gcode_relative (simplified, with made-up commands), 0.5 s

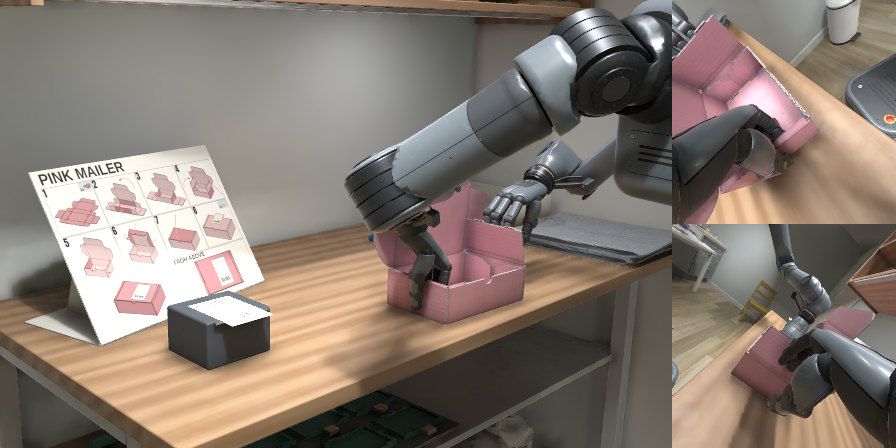R 579 -91 898, -10 36 -93, -25 89 38, 48, tips 17 15 124, 26 79 125, 6 79 125, -15 79 121. L 513 163 823, -5 32 -95, -17 93 32, 5, tips 17 -41 122, 25 -63 123, 6 -63 122, -14 -61 121. Base. Camera -636 923 1292, 87 -44 -23, -45 -89 1

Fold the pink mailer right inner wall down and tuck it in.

T1 G91 G1 X-2.1 Y4.8 Z-0.7 A0.6 B0.2 C-0.2 S48.4
T2 G91 G1 X0.0 Y0.0 Z0.0 A0.0 B0.0 C0.0 S0.0
